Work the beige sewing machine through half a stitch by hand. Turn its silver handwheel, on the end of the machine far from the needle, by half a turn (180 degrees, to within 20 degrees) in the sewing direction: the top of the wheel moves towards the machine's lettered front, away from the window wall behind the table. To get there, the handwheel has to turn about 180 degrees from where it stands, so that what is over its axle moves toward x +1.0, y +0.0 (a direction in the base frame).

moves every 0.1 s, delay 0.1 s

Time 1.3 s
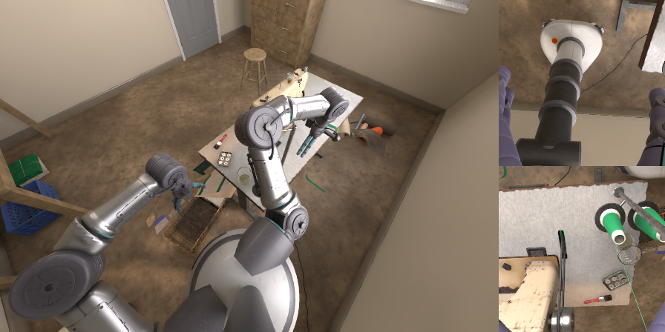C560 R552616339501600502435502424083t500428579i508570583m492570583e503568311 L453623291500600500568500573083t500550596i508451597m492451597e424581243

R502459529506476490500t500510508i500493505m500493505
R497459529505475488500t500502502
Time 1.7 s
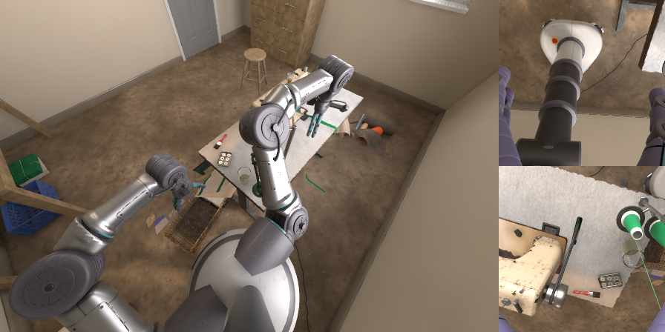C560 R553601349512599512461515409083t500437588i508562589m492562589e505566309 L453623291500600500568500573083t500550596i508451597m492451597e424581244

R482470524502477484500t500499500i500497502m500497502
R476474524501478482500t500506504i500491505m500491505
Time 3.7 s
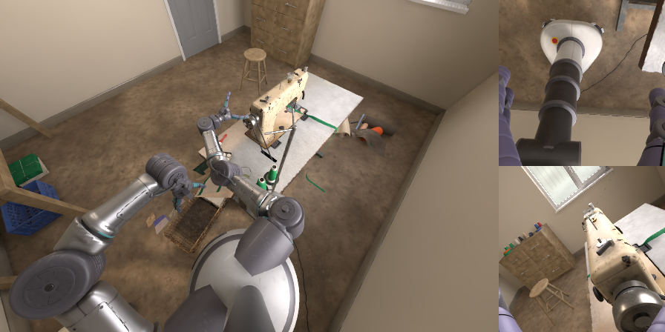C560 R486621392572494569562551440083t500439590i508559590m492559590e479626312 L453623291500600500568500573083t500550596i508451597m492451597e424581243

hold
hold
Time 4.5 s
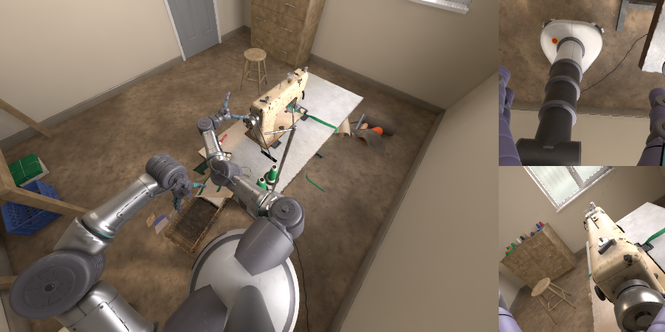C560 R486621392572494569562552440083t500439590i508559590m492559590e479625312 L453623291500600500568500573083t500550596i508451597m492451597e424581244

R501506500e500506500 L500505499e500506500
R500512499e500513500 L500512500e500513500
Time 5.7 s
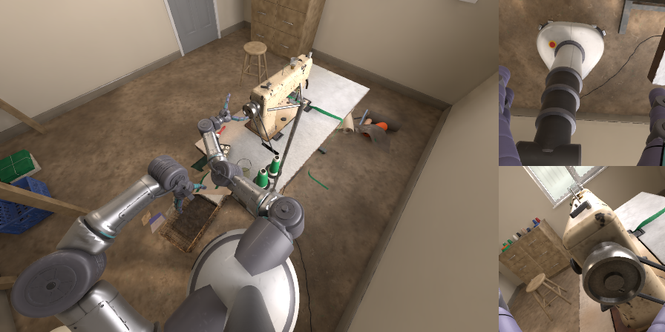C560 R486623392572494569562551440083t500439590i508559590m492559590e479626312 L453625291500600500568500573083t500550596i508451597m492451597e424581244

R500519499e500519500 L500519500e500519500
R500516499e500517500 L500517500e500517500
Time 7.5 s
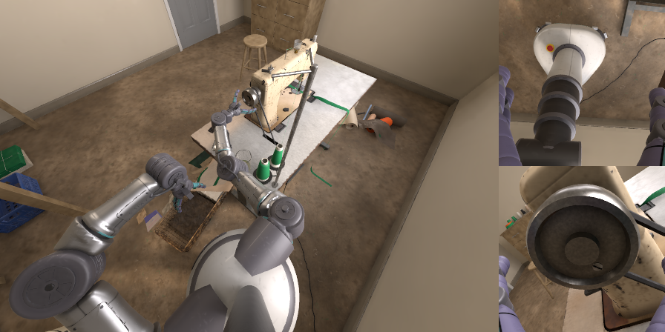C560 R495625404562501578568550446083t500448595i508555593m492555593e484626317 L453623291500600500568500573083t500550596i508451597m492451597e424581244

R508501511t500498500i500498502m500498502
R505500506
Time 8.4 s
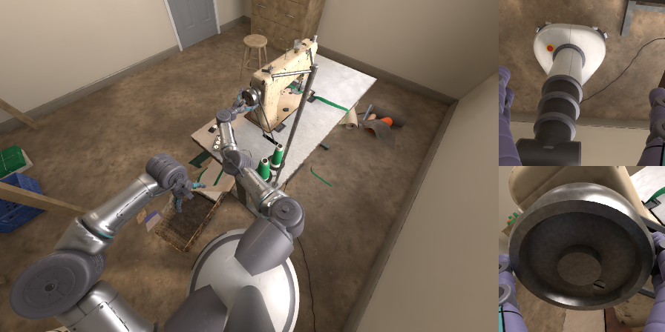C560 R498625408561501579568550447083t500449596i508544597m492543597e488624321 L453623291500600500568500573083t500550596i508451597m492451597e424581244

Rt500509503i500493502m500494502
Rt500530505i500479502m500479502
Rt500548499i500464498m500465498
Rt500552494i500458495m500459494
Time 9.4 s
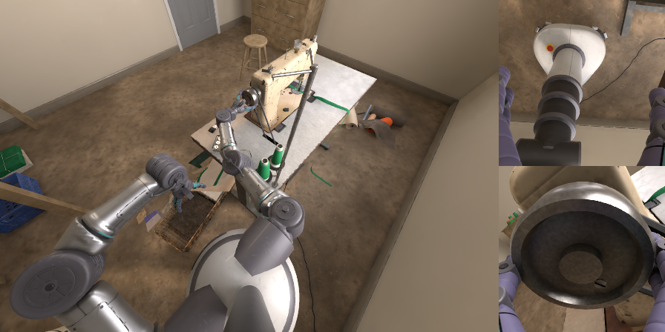C560 R498625408561502579568550447073t500457597i508543597m492542597e488624321 L453623291500600500568500573083t500550596i508451597m492451597e424581244

R501500500484499479500
R501500500477499470500
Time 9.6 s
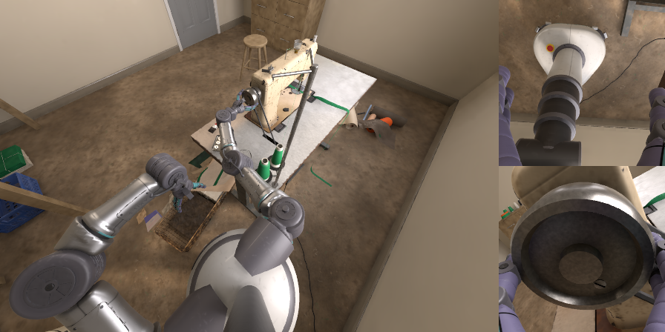C560 R498625408561502579573537443073t500457597i508543597m492542597e488624320 L453623291500600500568500573083t500550596i508451597m492451597e424581244

R501500500472499463500
R501500500470498459500
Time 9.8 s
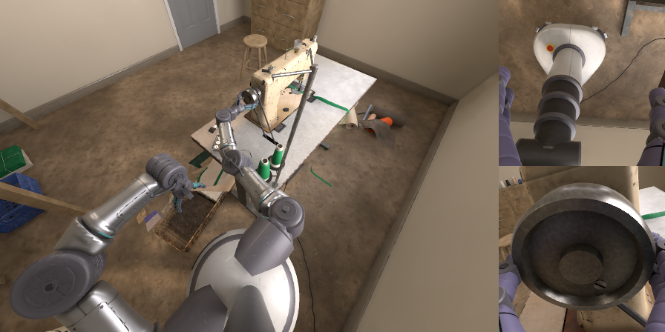C560 R498625408561502579579508439073t500457597i508543597m492542597e488624320 L453623291500600500568500573083t500550596i508451597m492451597e424581243

R501500501469498459500
R501500501469498459500e501503500
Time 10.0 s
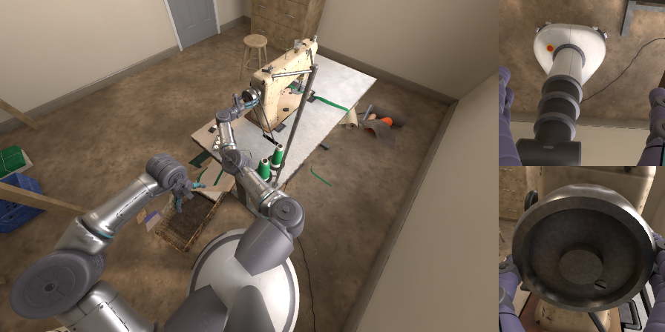C560 R498625407562501579575470442073t500457597i508543597m492542597e488623320 L453623291500600500568500573083t500550596i508451597m492451597e424581243

R500500501468497459500
R500500501468498459500
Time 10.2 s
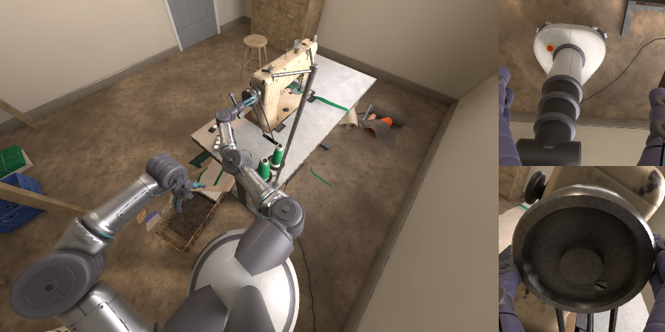C560 R498625408561501579561436453073t500458597i508543597m492542597e488624321 L453623291500600500568500573083t500550596i508451597m492451597e424581244

R500500501469499459500
R500500502469499459500e503501501
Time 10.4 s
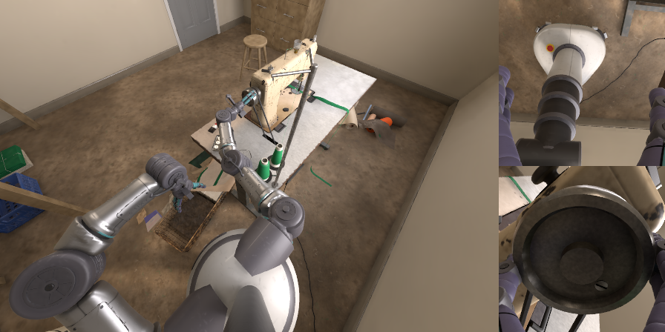C560 R498625408561501579538412473073t500458597i508543597m492542597e487624320 L453623291500600500568500573083t500550596i508451597m492451597e424581244

R500500502469499459500
R500501501469499459500
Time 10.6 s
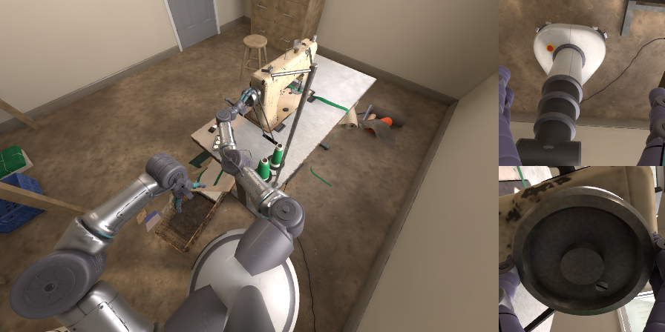C560 R498625408561502579517402489073t500458597i508542597m492542597e487623321 L453623291500600500568500573083t500550596i508451597m492451597e424581244

R500501501470498459500
R500501502470498458500
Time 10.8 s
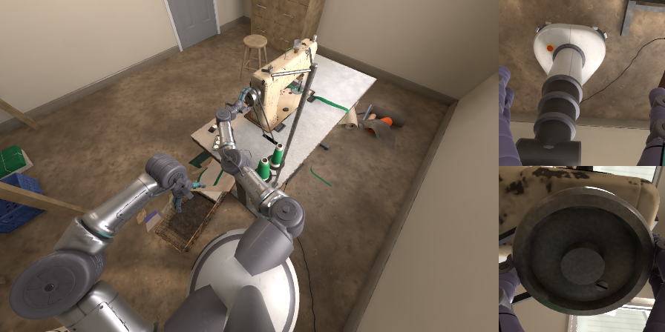C560 R498625408561503579480404519073t500458597i508542597m492542597e487623321 L453623291500600500568500573083t500550596i508451597m492451597e424581244

R500502502471498458500e503503501
R501502502475498464500
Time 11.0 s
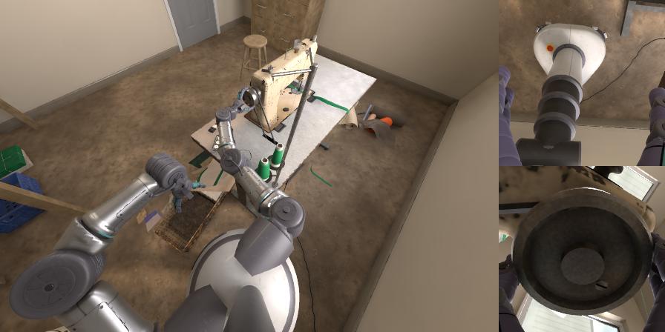C560 R498625408561503579459416535073t500457597i508542597m492542597e487622321 L453623291500600500568500573083t500550596i508451597m492451597e424581244

R501502502481498472500t500536498i500466497m500466497
R500502502489498482500t500512502i500488502m500488502
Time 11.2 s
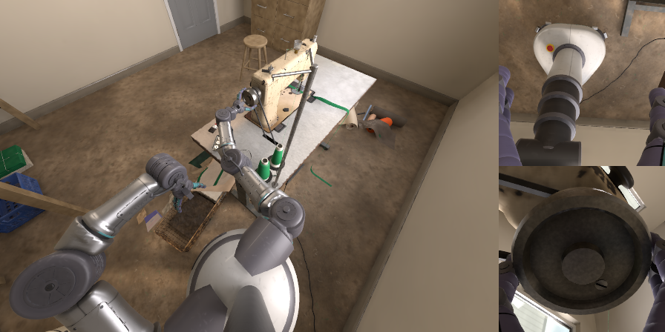C560 R498625407562503579437443552073t500457597i508542597m492542597e487623321 L453623291500600500568500573083t500550596i508451597m492451597e424581244

R500502502496498491500t500499500i500501500m500501500
R500502502499498496500
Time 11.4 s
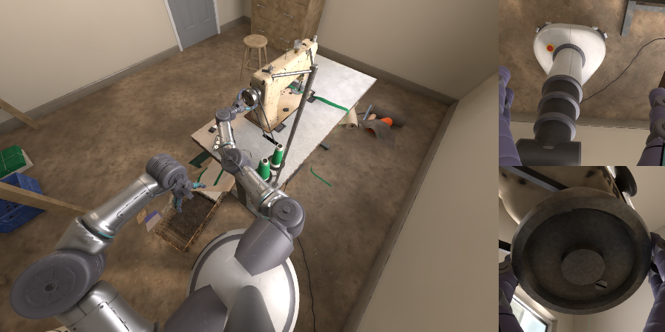C560 R498625408562502578431453556075t500456596i508543597m492542597e487622321 L453623291500600500568500573083t500550596i508451597m492451597e424581244

hold
R500501501t500500501i500500501m500500501
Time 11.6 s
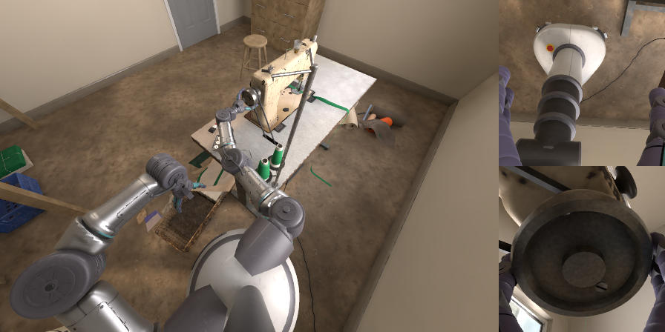C560 R498625408561502579430455555078t500454596i508544597m492544597e488623321 L453623291500600500568500573083t500550596i508451597m492451597e424581244

Rt500498501i500502501m500502501
Rt500495499i500507499m500506499
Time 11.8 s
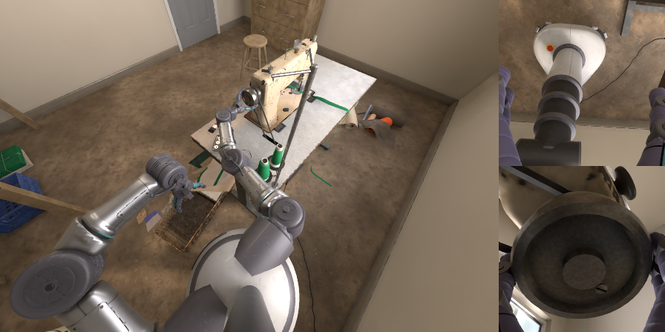C560 R498625408561501579429455555080t500453596i508545597m492545597e488623321 L453623291500600500568500573083t500550596i508451597m492451597e424581244

Rt500491496i500509497m500510496
Rt500491495
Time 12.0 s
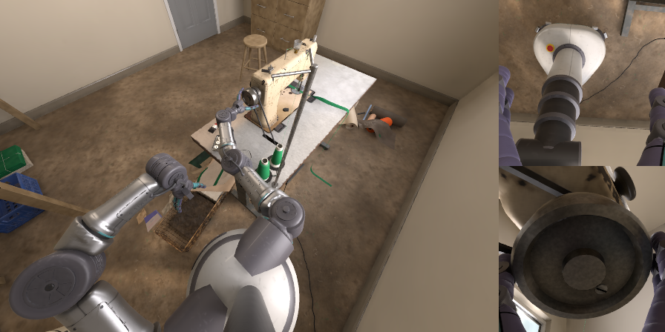C560 R498625408561501579429455555083t500451596i508547597m492548597e487623320 L453623291500600500568500573083t500550596i508451597m492451597e424581244

Rt500499500i500499500m500500501e503505500
R500499498t500501500i500501499m500501500
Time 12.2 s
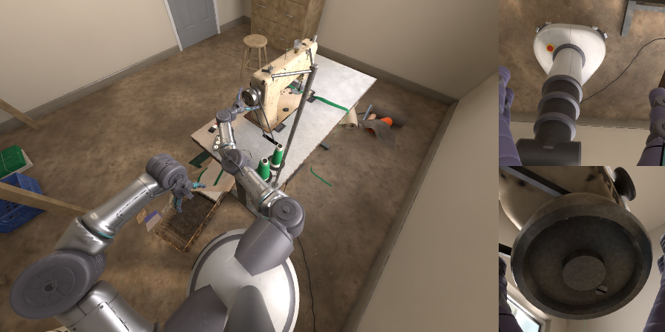C560 R498625408561501579429455555083t500445593i508553595m492553594e488623320 L453623291500600500568500573083t500550596i508451597m492451597e424581244

R498500496t500498498i500504497m500503498
R494500492t500495497i500507496m500505496
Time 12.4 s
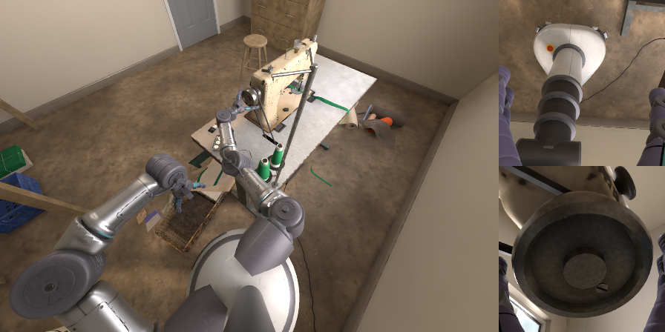C560 R498625407561501579429455555083t500446594i508552595m492553595e488624320 L453623291500600500568500573083t500550596i508451597m492451597e424581244

R490499487
R486499481
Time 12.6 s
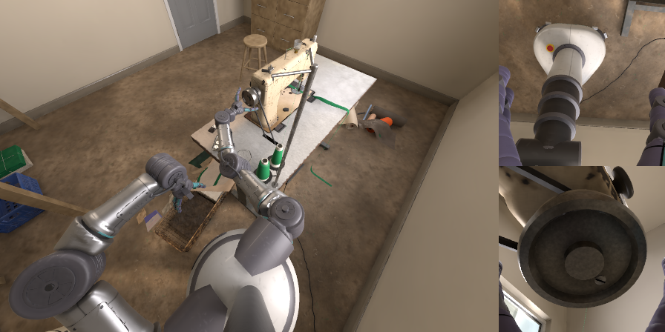C560 R496625405561501580429455555083t500442591i508556593m492556593e486625318 L453623291500600500568500573083t500550596i508451597m492451597e424581244

R482500475
R479499472
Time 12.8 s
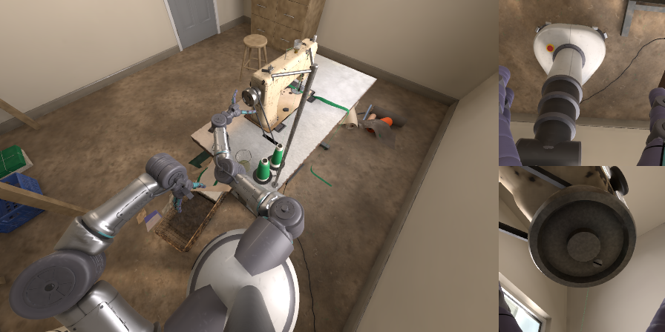C560 R492625401561501580429455554083t500441591i508558592m492558591e482627314 L453623291500600500568500573083t500550596i508451597m492451597e424581244

R479499472e484509475
R483499476e490510480
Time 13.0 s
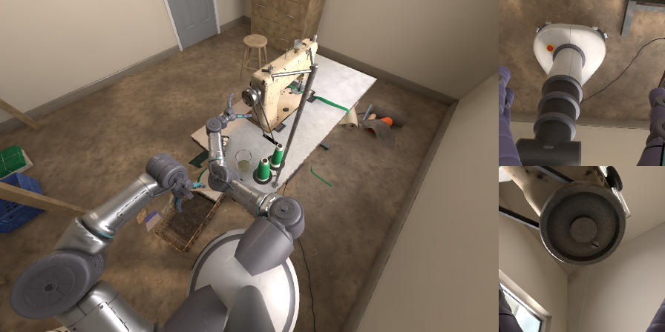C560 R489625396560501580429455554083t500441591i508558592m492558591e477629308 L453623291500600500568500573083t500550596i508451597m492451597e424581244

R487500482e493507485
R492500490
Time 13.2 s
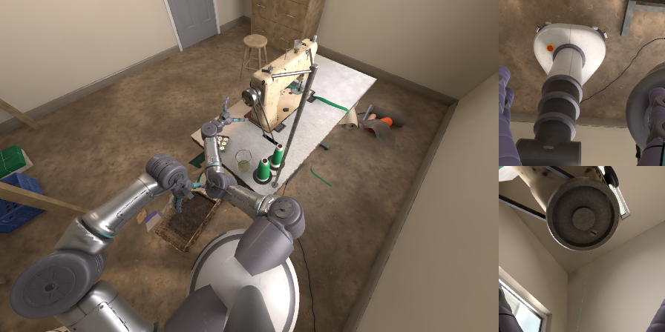C560 R485625391561501580429455554083t500441591i508558592m492558591e474631303 L453623291500600500568500573083t500550596i508451597m492451597e424581244

R497499496
hold
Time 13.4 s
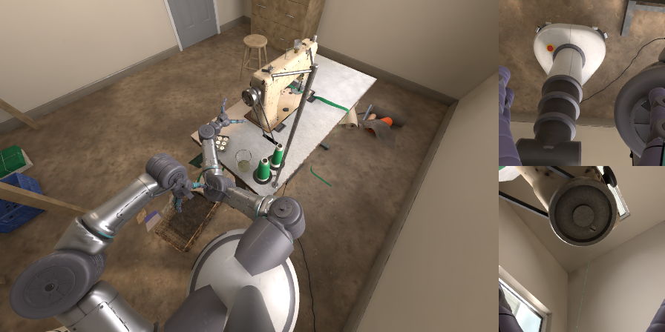C560 R483625388561501580429455554083t500441591i508558592m492558591e473632301 L453623291500600500568500573083t500550596i508451597m492451597e424581244

hold
hold
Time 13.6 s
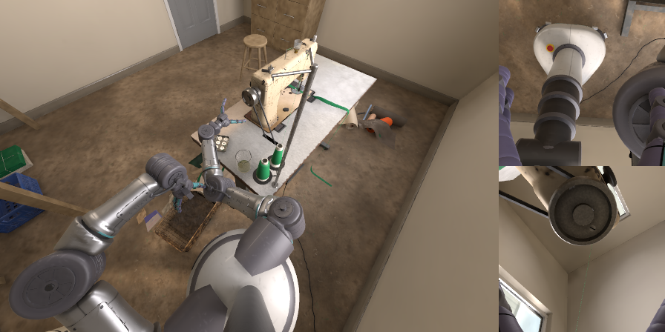C560 R483625388561501580429455554083t500441591i508558592m492558591e473632301 L453623291500600500568500573083t500550596i508451597m492451597e424581244

hold
hold
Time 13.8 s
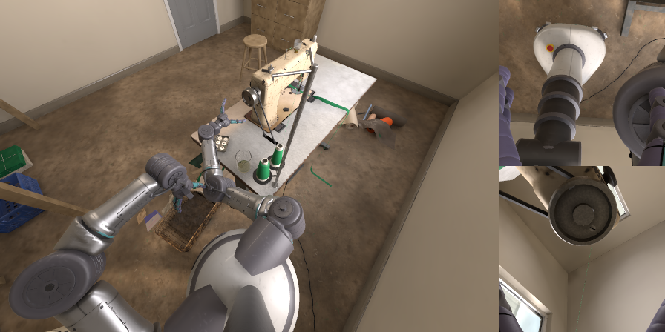C560 R483625388561501580429455554083t500441591i508558592m492558591e473632301 L453623291500600500568500573083t500550596i508451597m492451597e424581244

hold
hold
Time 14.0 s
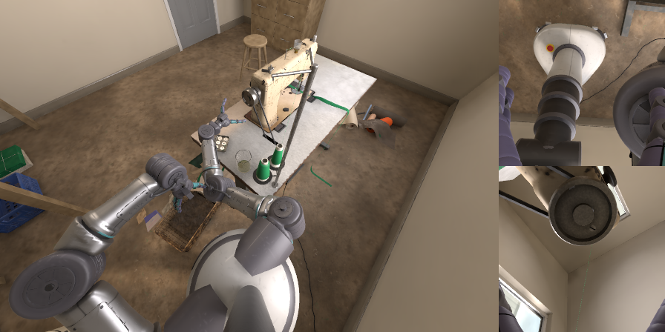C560 R483625388561501580429455554083t500441591i508558592m492558591e473632301 L453623291500600500568500573083t500550596i508451597m492451597e424581244

hold
hold
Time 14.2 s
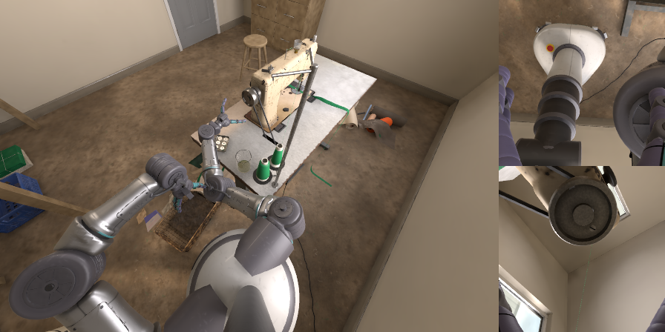C560 R483625388561501580429455554083t500441591i508558592m492558591e473632301 L453623291500600500568500573083t500550596i508451597m492451597e424581244

done
